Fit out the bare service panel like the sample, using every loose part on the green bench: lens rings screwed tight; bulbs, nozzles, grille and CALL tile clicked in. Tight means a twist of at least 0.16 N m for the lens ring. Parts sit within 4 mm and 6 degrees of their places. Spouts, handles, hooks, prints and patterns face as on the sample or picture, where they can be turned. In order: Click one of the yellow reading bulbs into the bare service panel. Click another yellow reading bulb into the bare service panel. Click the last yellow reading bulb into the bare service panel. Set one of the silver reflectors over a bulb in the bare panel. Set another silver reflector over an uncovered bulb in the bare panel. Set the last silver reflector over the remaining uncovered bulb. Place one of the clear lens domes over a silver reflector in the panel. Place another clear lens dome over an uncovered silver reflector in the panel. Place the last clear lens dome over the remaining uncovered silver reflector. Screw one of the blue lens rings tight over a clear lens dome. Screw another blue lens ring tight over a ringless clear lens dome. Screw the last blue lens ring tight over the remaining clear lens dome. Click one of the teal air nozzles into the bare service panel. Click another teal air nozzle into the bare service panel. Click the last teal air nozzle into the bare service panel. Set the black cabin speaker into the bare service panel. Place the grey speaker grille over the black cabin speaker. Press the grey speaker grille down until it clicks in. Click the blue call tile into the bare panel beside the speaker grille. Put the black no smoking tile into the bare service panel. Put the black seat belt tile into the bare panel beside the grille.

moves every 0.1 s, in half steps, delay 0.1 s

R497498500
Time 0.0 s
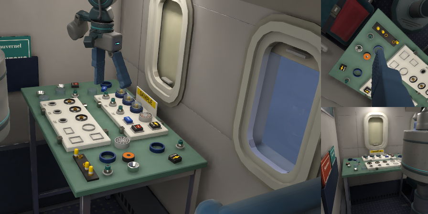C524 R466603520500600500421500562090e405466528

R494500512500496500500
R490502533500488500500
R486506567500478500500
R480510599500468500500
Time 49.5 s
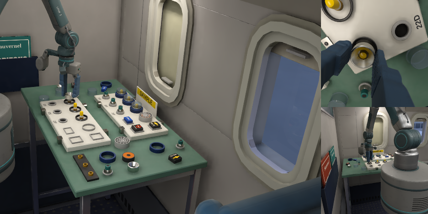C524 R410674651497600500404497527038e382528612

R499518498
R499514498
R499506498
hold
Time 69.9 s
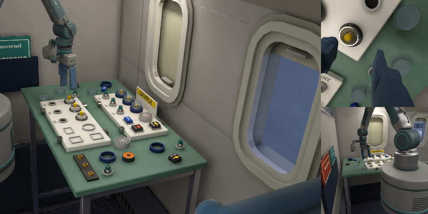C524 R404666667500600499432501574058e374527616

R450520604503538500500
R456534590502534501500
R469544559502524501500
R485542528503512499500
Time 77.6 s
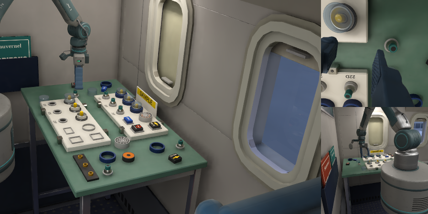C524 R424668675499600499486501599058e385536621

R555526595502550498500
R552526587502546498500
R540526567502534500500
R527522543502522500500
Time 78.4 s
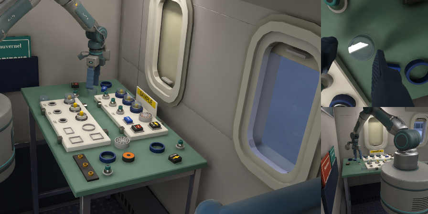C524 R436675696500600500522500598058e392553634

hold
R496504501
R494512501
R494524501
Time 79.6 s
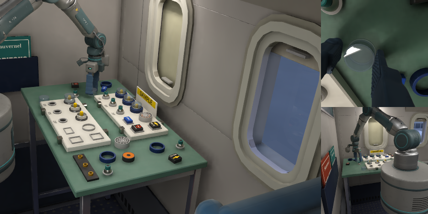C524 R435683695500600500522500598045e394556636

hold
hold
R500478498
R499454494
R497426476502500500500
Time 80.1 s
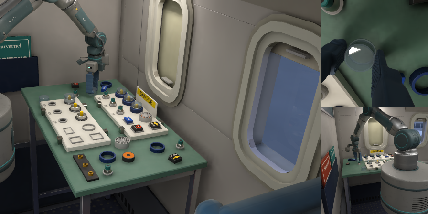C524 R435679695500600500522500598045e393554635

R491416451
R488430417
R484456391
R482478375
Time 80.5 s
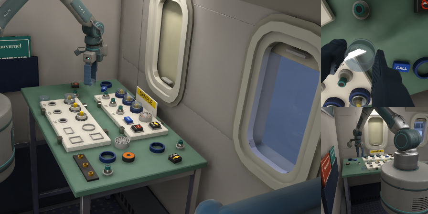C524 R433666681500600501522499598045e389539623

R480486371
R479490369
R479492371
R482496373
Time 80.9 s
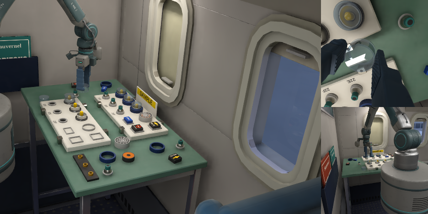C524 R429664656500600501522499598045e386528609

R482502383
R486512411
R491518443
R496514472
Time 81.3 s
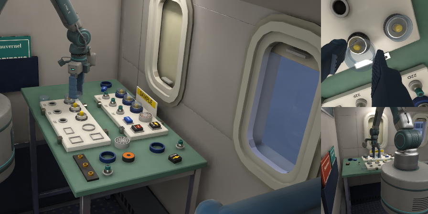C524 R427667637500600501522499598045e386524601

hold
hold
hold
R500500500
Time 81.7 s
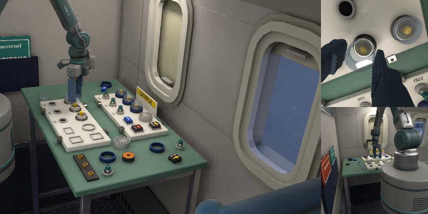C524 R427667636500600500522500598045e386524601

R498504500
R498510500
R498514500
R500518498
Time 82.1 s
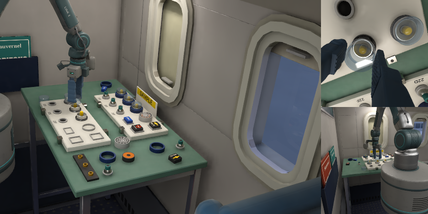C524 R427670637500600500522500598045e387526602

R500516498
R500516498
R498516498
R498516498
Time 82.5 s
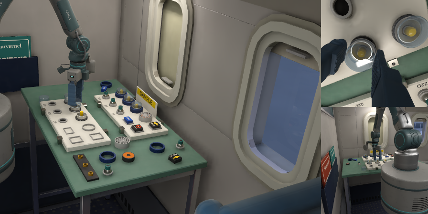C524 R427673637500600500522500598045e390528604

R498512498
R500506498
hold
R500498498
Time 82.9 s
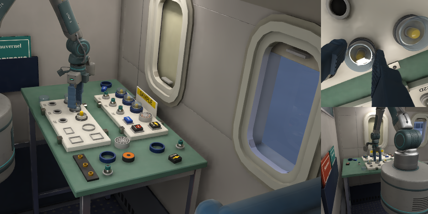C524 R427675637500600500522500598045e391529605

hold
hold
R498498498500500500508
hold
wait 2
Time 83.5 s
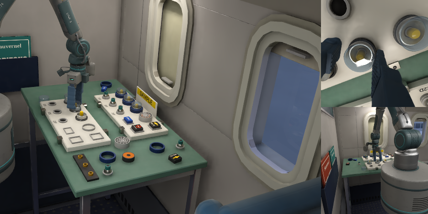C524 R427675637500600500522500598053e391529605

R500498500
R500496502
R500496502
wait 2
R500480500
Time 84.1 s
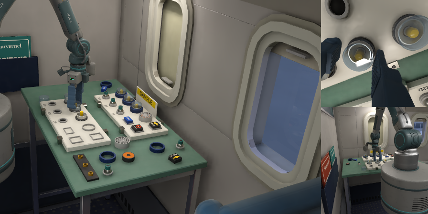C524 R427675637500600500522500598053e391529605

R494462501500502500505
R474448514500516500500
R447452528500534500500
R423470545500550500500
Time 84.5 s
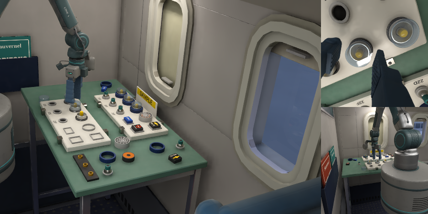C524 R422667640500600500532500595058e384524603

R406490553500560500500
R401504558500564500500
R401510556500564500500
R405518554501560502500
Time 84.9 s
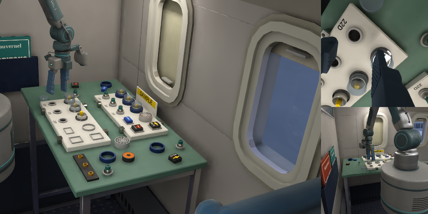C524 R403667651501600500569500573058e374523609

R415528547501554501500
R445538529502536501500
R475538511
R496526500502504501500
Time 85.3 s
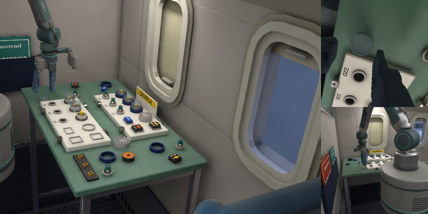C524 R391674658500600500585500552058e370526617

hold
hold
hold
hold
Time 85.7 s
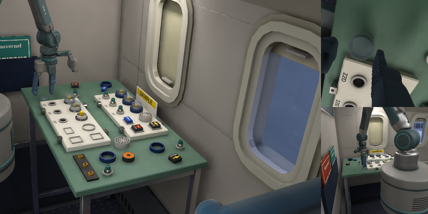C524 R391675658500600500585500552058e371527618

R497506501
R496516502
R496524502
R497528501500500500493
R497526498
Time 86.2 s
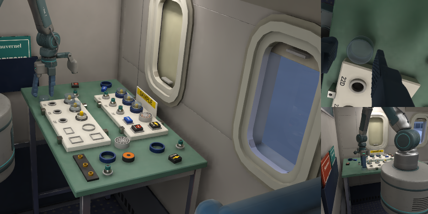C524 R391679659500600500585500552058e372530622

R494520494
hold
hold
R499498497
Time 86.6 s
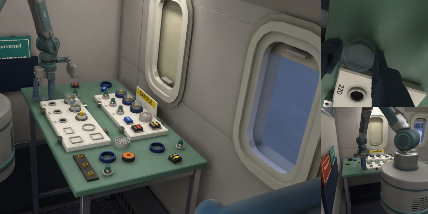C524 R390683659500600500585500552051e373531624

R499498497500500500491
hold
hold
hold
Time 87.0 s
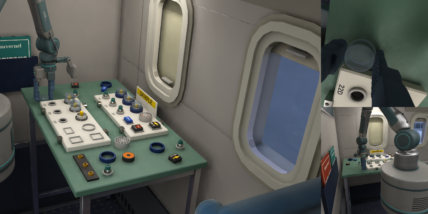C524 R390683658500600500585500552045e373532624

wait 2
R499474497
R503448495
R518420483
R538412465
R567428440
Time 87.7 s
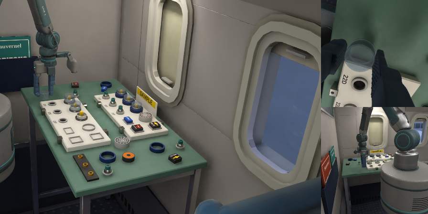C524 R392672656500600500585500552045e370523613

R591458420
R603484408
R604492407
R604494407
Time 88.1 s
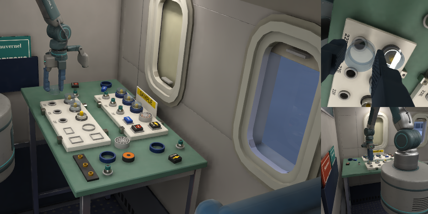C524 R410664641499600501585500552045e377520600

R605496405
R604500407
R598506412
R577516432
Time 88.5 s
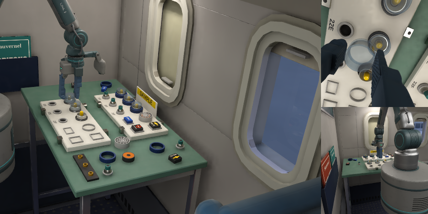C524 R431664623499600501585500552045e387522592

R551522454
R522516479
R507506493
hold
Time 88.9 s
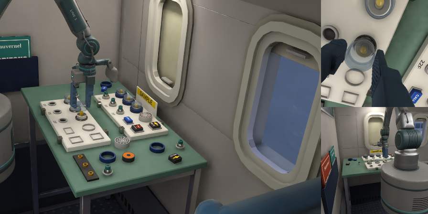C524 R440667615500600500585500552045e393524590

hold
hold
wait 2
R499498502
hold
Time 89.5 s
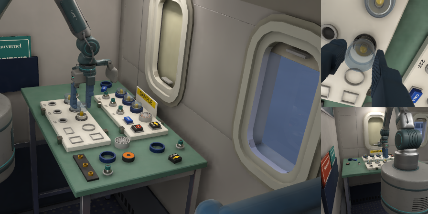C524 R440667615500600500585500552045e393524590

hold
hold
R498502499
R500506500
R500514500
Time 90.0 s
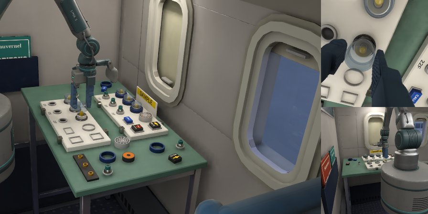C524 R440668615500600500585500552045e394525591

R498520499
R498524499
R498524499
R498520499
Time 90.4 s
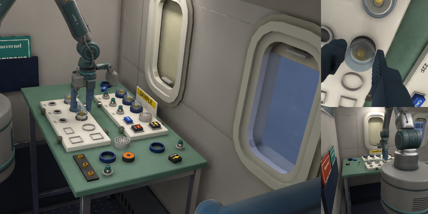C524 R441673615500600500585500552045e397527593

R498514499
R498506499
R498502499
hold
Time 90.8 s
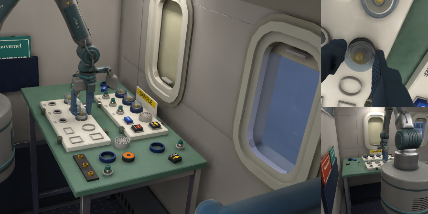C524 R441675615500600500585500552045e398528593

hold
R498498499500500500510
R497498501500500500508
hold
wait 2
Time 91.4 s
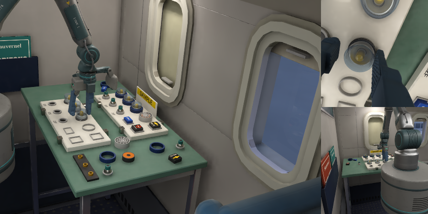C524 R440675616500600500585500552053e398528593

R500496500
R502496501
hold
hold
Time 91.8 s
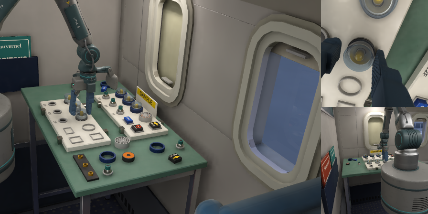C524 R441675616500600500585500552053e398528593

hold
R500474500
R501454494500494500516
R512450465500472500500
R523466434500446500500
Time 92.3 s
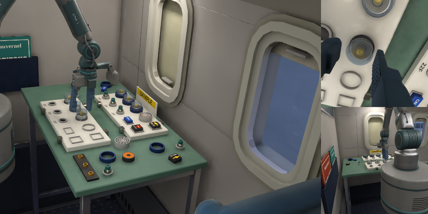C524 R442669614500600500582500558067e395525590

R534488411502426501500
R536506403500418500500
R536518401500416500500
R535520402500416500500
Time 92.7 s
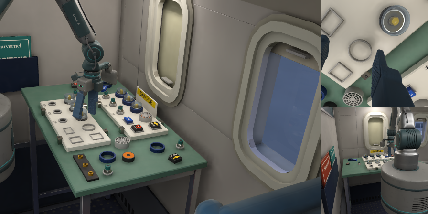C524 R449669595500600501541500591069e399525580

R536520403500418500500
R535520403499418498500
R536520403498416498500
R535520402498416498500
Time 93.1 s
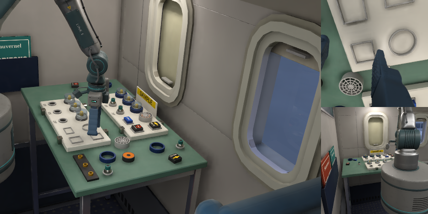C524 R456673576500600501484499599069e405529570

R536520402498416498500
R534520406498420499500
R528516423498432499500
R520514444498450499500
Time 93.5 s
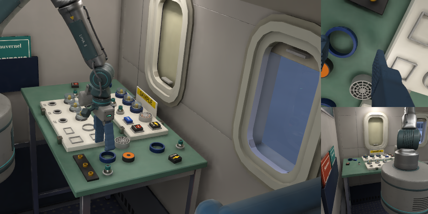C524 R464677557500600501436499577069e411534560

R510506469498472499500
hold
hold
hold
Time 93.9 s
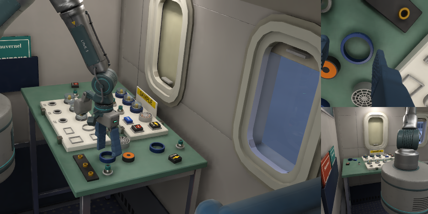C524 R465679553500600500427500568069e413535558

hold
hold
R497496503
hold
hold
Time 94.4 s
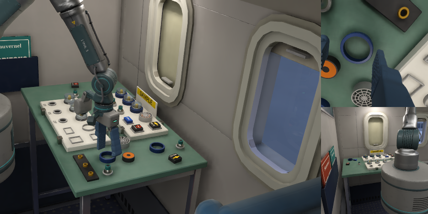C524 R465678553500600500427500568069e412535558

hold
R499504499
R497512497
R497520497
R499522499500500500494
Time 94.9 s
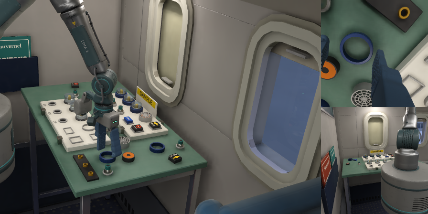C524 R465680553500600500427500568069e414536558

R501520499
R501516499
hold
R499502499
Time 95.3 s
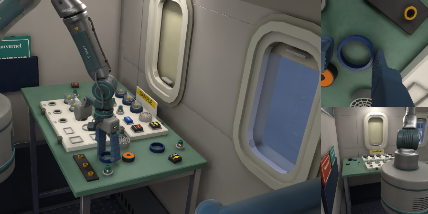C524 R466685553500600500427500568063e417539557

hold
R497498500500500500489
R499496501
hold
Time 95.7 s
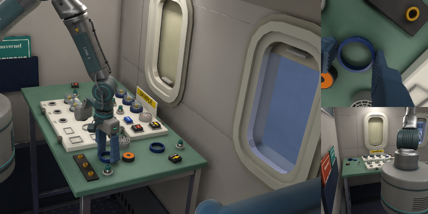C524 R466685552500600500427500568056e417539557

hold
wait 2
R497474500
R496450504500498500500
R488420519499484499500
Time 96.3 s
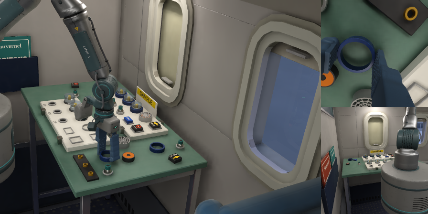C524 R466680553500600500427500568056e414536557

R476412542500468500500
R461428568500446500500
R450460590501428502500
R445486602500418500500
